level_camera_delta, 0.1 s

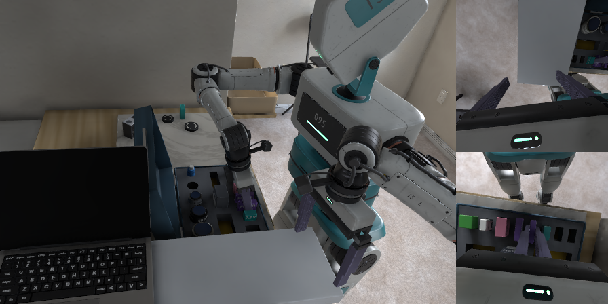R 139 815 815, 25 97 5, 19 0 -98, 14. L 245 602 485, 0 100 0, -41 0 91, 128. Base. Camera 1749, 6 61 79, 100 -10 0

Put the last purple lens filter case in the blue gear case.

R500502500500500500515 B500500500
